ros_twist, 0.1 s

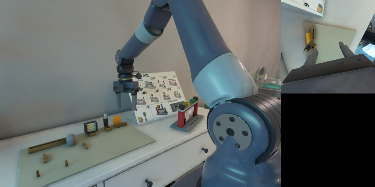R 558 -29 1051, 0 0 -100, -90 -43 0, 74. Base. Camera -45 331 1263, 79 -58 -21, -59 -80 -1

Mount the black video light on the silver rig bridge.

twist: {linear: {x: 0.048, y: 0.085, z: -0.020}, angular: {x: 0.08, y: 0.01, z: 0.76}}
gripper: {position: 0.074}
cmd_vel: {linear: {x: 0.000, y: 0.000}, angular: {z: 0.00}}
